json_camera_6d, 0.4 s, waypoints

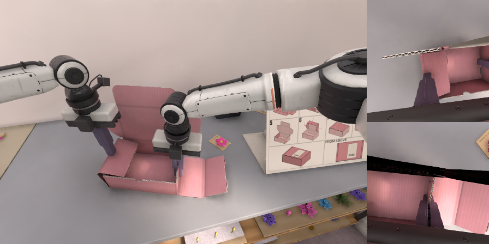R -15 164 558, 0 76 65, 99 9 -11, 3. L -227 89 529, 7 76 64, 99 2 -13, 0. Base. Camera 502, 0 -76 -65
{"right": {"position": [-0.015, 0.164, 0.558], "rotation": [0.137, -0.646, 0.751, 0.991, 0.089, -0.105], "gripper": 0.003}, "left": {"position": [-0.227, 0.089, 0.529], "rotation": [0.114, -0.647, 0.754, 0.991, 0.020, -0.132], "gripper": 0.000}, "base": [0.000, 0.000, 0.000]}

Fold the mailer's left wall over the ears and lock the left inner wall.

{"right": {"position": [-0.015, 0.178, 0.568], "rotation": [0.137, -0.641, 0.755, 0.991, 0.090, -0.103], "gripper": 0.000}, "left": {"position": [-0.198, 0.096, 0.532], "rotation": [0.113, -0.642, 0.758, 0.991, 0.019, -0.131], "gripper": 0.000}, "base": [0.000, 0.000, 0.000]}
